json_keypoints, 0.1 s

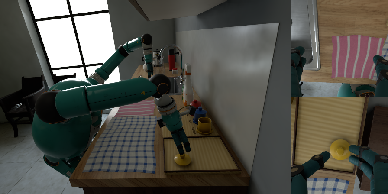R 617 -392 85, 26 5 -96, 18 -98 0, 36, tips 0 -27 145, 12 26 146, -12 26 147. L 489 201 194, 0 0 -100, 0 -100 0, 126, tips 0 75 145, 12 -74 147, -12 -74 147. Base. Camera 563 -848 456, -11 92 -37, 99 7 -11
{"right": {"points": [585.0, -397.6, 201.0, 611.7, -364.3, 85.4, 621.9, -419.2, 85.4], "thumb": [0.0, -27.0, 145.1], "index": [11.5, 25.8, 146.5], "middle": [-11.5, 25.9, 146.7]}, "left": {"points": [488.7, 200.9, 313.7, 488.8, 127.9, 193.7, 488.7, 274.0, 193.7], "thumb": [0.0, 75.1, 145.4], "index": [11.5, -74.0, 146.6], "middle": [-11.5, -74.0, 146.6]}, "base": [0.0, 0.0, 0.000]}

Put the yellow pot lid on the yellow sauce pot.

{"right": {"points": [585.2, -398.5, 197.0, 611.9, -365.4, 81.4, 621.9, -420.1, 81.4], "thumb": [0.0, -27.1, 145.1], "index": [11.5, 25.7, 146.4], "middle": [-11.5, 24.9, 146.7]}, "left": {"points": [488.7, 200.7, 313.7, 488.7, 127.7, 193.7, 488.7, 273.8, 193.8]}, "base": [0.0, -0.1, 0.000]}
